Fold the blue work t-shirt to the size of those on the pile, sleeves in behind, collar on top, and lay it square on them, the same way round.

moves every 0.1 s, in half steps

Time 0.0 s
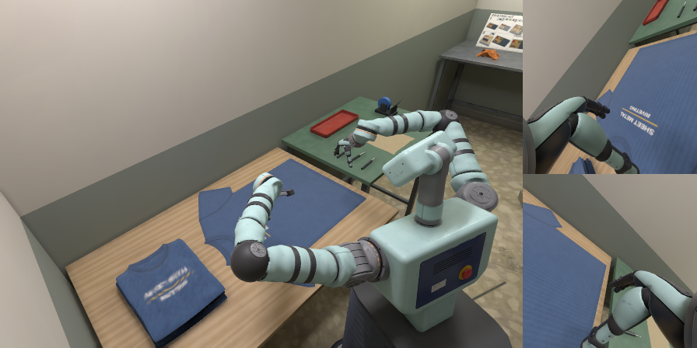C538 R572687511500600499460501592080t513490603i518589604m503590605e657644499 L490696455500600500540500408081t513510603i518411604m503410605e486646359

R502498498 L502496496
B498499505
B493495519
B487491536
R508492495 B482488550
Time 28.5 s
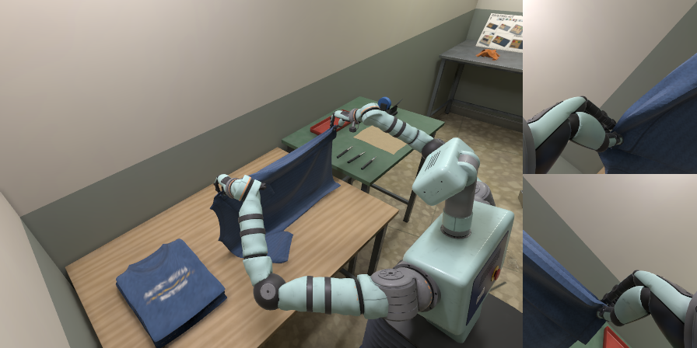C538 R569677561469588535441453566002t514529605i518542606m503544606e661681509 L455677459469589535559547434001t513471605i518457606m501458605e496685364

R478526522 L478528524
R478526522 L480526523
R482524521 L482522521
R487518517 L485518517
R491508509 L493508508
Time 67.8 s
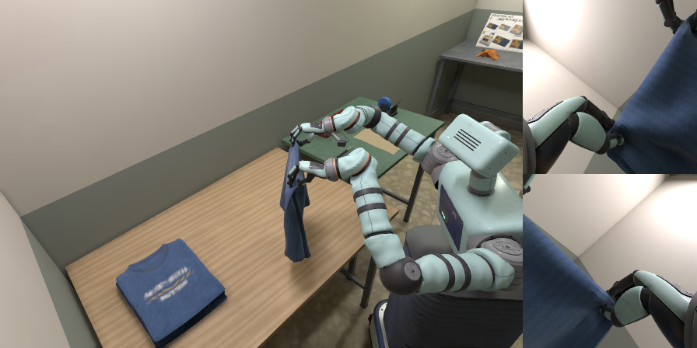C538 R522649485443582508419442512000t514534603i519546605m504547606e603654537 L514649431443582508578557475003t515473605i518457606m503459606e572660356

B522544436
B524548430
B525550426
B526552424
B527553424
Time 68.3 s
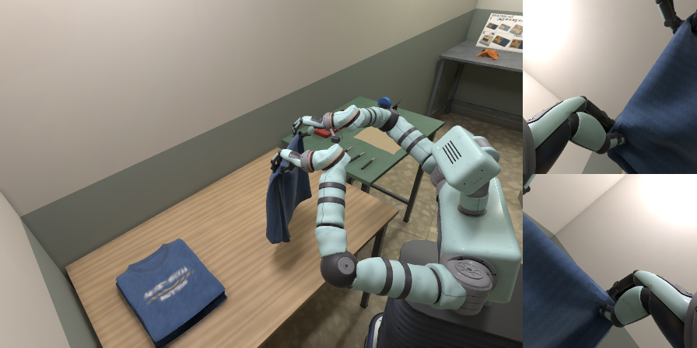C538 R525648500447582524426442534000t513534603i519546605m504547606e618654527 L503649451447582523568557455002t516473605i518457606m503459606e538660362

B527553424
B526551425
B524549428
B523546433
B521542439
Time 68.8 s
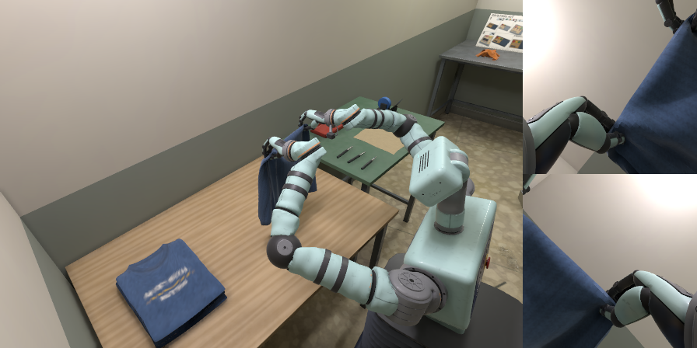C538 R531648512455582536436442551000t513534603i519546605m504547606e629654514 L497649470455582536555557439002t517473605i518457606m503460605e507660378

B518537447
B515531455
B511525464
B508518474
Lt500465482 B505511484
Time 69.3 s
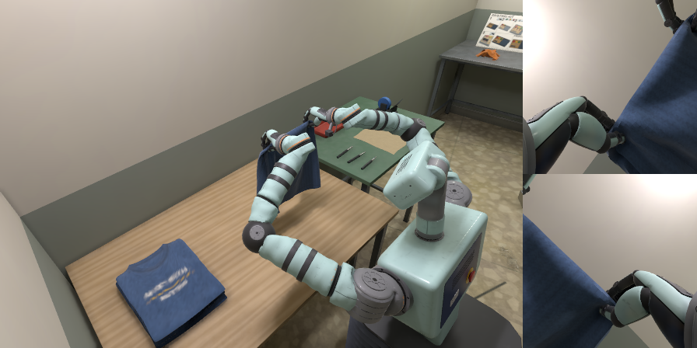C538 R536649519461582543445442561000t513534603i519546605m504547606e634654505 L496649483461582543544557431001t517473605i518457606m503460605e491660390

hold
hold
B500500500
hold
hold
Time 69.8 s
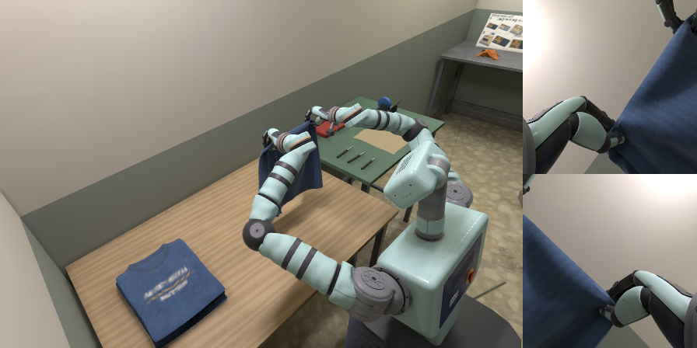C538 R538648519462581543446442561000t513534603i519546605m504547606e634654504 L497649484462582543543557430001t517473605i518457606m503460605e490660391

hold
hold
hold
hold
hold
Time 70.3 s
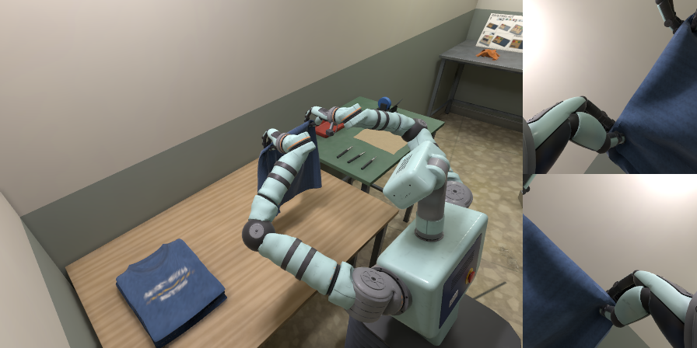C538 R537648519462582543446442561000t513534603i519546605m504547606e634654504 L497649484462582543543557430001t517473605i518457606m503460605e490660391

hold
hold
hold
hold
hold
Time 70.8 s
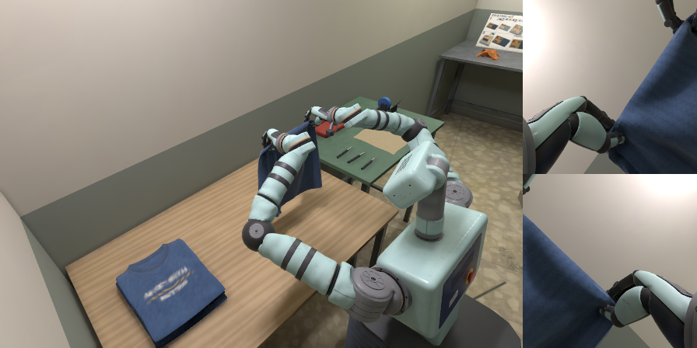C538 R537649519462582543446442561000t513534603i519546605m504547606e634654504 L497649484462582543543557430001t517473605i518457606m503460605e490660391

hold
hold
hold
hold
hold
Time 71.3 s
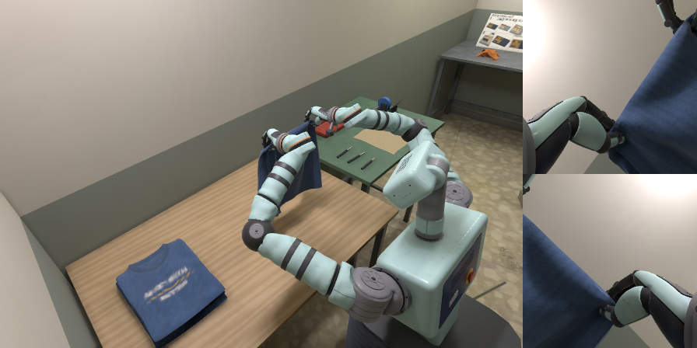C538 R537649519462582543446442561000t513534603i519546605m504547606e634654504 L497649484462582543543557430001t517473605i518457606m503460605e490660391

hold
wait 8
R483502507502500502500 L483500507504500502500
R465506517506500504500 L467504517506498504500
R452512524508500507500 L456510525508498505500
R448514528508500507500 L450514530510496505500
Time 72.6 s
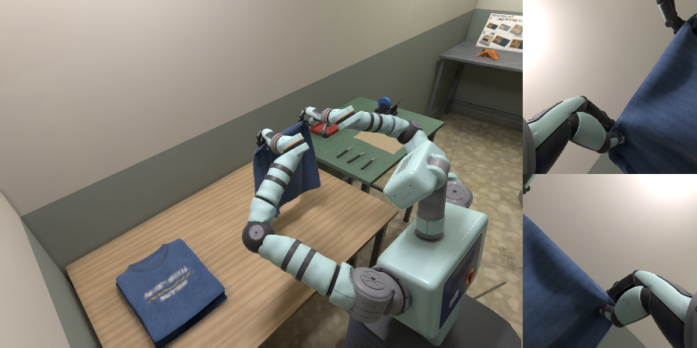C538 R531650523460579546448439560000t513534603i519546605m504548606e629657505 L490650488459579546543561433001t517473605i518457606m503460605e489663392

R448514530510500507500 L450514530512496505500
R449514532509500509500 L452512528512496505500
R452514530509498509500 L452514528512496505500
R452514530509498509500 L452514530512496507500
R450514530509500509500 L451514532512496507500
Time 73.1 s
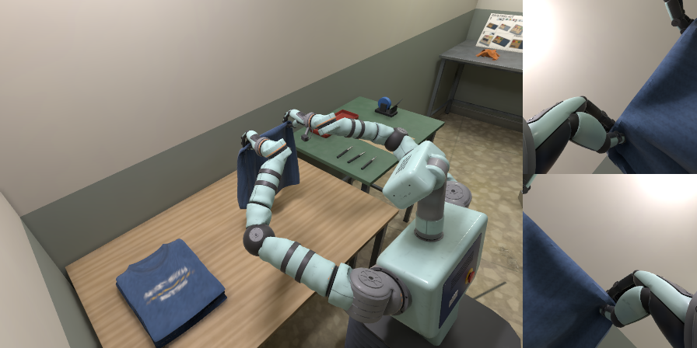C538 R516655533455573551452432555000t513534603i519546605m504548606e618663503 L475655497454573551543568441001t517472605i518457606m503460605e490669394

R449514532509500509500e457514487 L450514530512498505500
R449514532509498509500 L452514530512498505500
R450512530509498509500 L452514530512496505500
R452514530509500509500 L452514530512496505500e516504523
R452514528509500509500 L454514529512496507500
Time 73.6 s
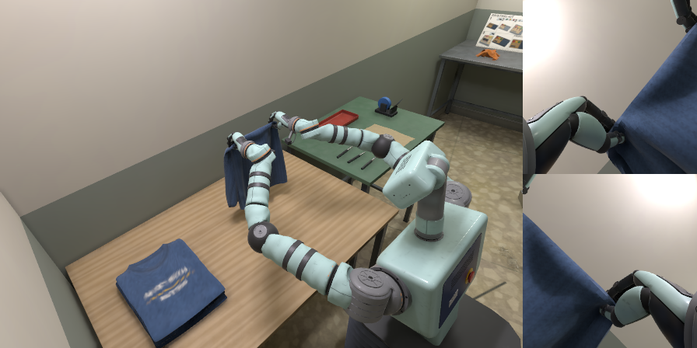C538 R502660542450566556456425550000t513534603i519547605m504548606e606667499 L462660506450566556542575448001t517472605i518457606m503460605e493671399

R464516521508500507500 L464514521510498505500
R477516514506500504500 L477516514508498503500
R483516513506500504500 L485516513506498502500
R485518511504498504500 L487516511506500502500
R491522507 L491522507504500502500
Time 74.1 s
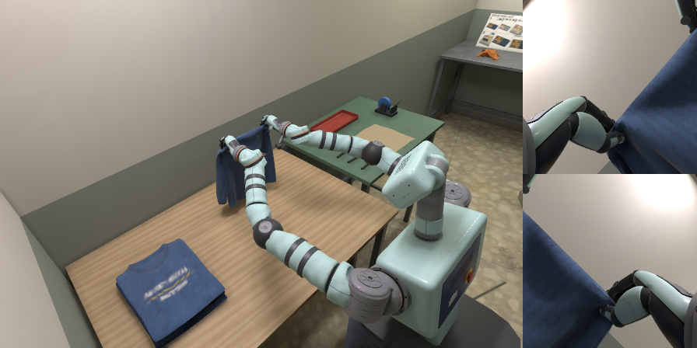C538 R493665548447561559459421545000t513534602i519547605m504548606e597670494 L453665513447561559540579454001t517472605i518457606m503460605e496674404

R498526502 L496526502
R500528500 L500528500
R504528496 L504528496
R520532479e517520515 L518532479500500498500
R535534463498500498500 L533534460498500498500
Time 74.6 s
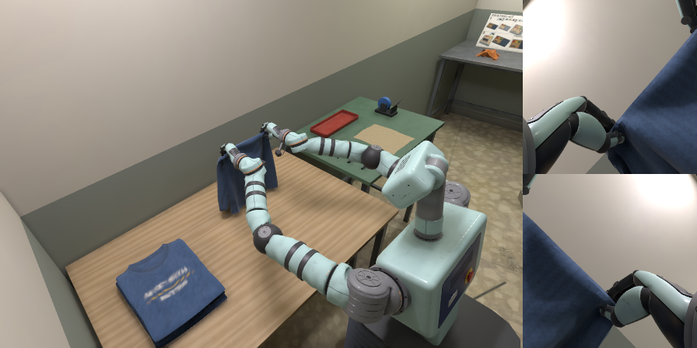C538 R493675548446561559459420545000t513534602i519547605m504548606e599676496 L453675512447560559540580455001t517472605i518457606m503460605e495680402

R539530457496500496500 L539530457496500498500
R537524459496500496500 L537524459496500496500e480522468
R535522463494500498500 L535522461494500496500
R535522463494500496500 L533524462494500496500
R535524463494500496500 L533524462494498496500
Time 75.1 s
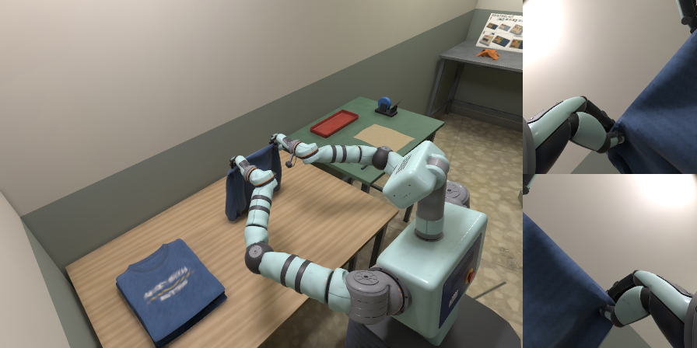C538 R502683538448564557457423548000t513534603i519547605m504548606e610682502 L462682502449564557542577452001t517472605i518457606m503460605e489688392

R533524462496500496500e523514510 L533524462496500496500
R533528464496502496500 L533530462496500496500
R533534462496500496500 L533536462496500496500
R533538464496500496500 L533538464496500498500e496522478
R533540464496500496500 L533538464496500498500
